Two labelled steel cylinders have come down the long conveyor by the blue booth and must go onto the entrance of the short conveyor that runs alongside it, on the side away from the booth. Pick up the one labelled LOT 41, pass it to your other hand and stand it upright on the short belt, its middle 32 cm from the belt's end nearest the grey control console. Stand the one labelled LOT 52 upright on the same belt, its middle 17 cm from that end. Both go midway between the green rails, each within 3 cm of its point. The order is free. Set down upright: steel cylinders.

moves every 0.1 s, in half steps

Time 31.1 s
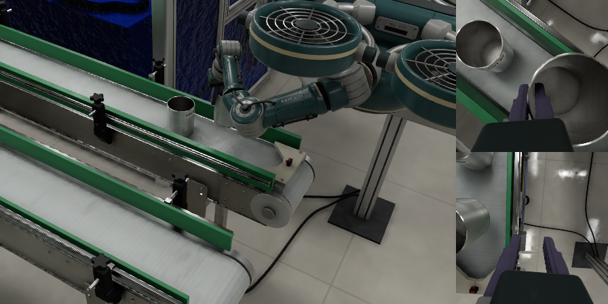C540 R530700592490599505550501587029e579650618 L502715559491593536597500524008e521674486

R533504563505496505500 L500496500
R519502540504496503500
R509500518
R501500504
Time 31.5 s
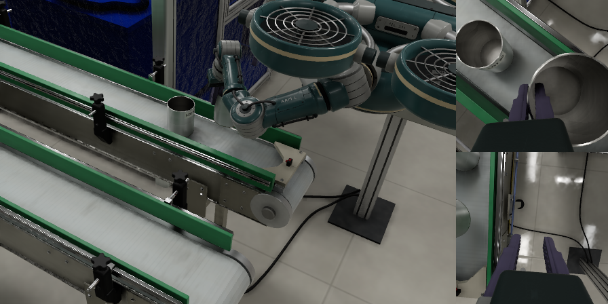C540 R534700599487599507548500588029e587650625 L502715559491593536597500525008e520674486

hold
hold
hold
hold
L485490473500490500500
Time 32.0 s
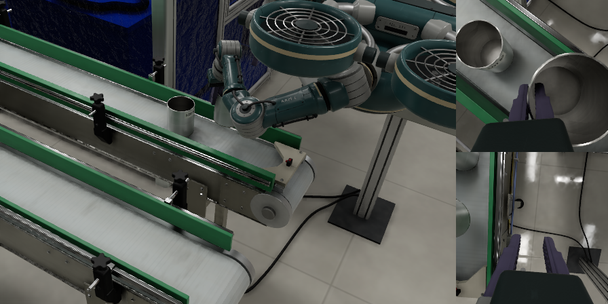C540 R534700599488599507548500588029e586650625 L502715559490593536597500525008e520674486

L470484443500478500500
L459480417500468498500
L453474405500462498500
L450472401500460498500
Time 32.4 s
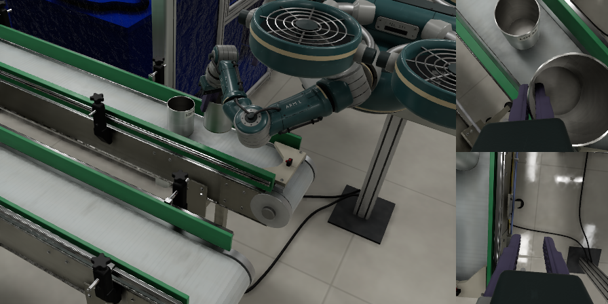C540 R534700599488599507548500588029e586650625 L493710542482592533588500547008e522672474

L450474399500460498500
L452476399500460498500
L454476400498460500500
L455478404498460500500
